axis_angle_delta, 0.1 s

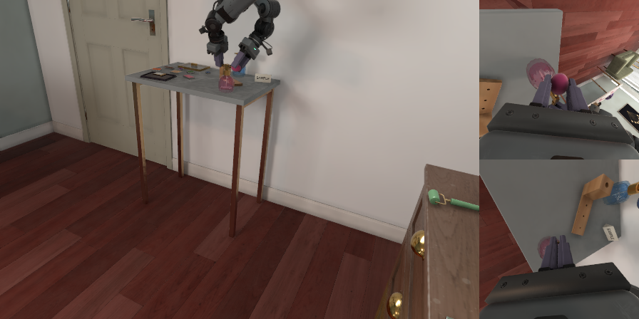R 272 31 925, 23 40 -89, 71 55 44, 6. L 333 -36 922, -60 -10 -79, -65 -51 56, 32. Base. Camera -155 -1472 1245, 31 83 -46, 95 -32 6

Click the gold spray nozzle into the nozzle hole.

right position: 0.1 -0.2 0.0; rotation: -0.84 -0.55 -0.02 0.3; gripper: 0.1
left position: -0.2 0.3 0.0; rotation: 0.30 0.95 0.03 0.7; gripper: 2.2
base: 0.0 0.0 0.0
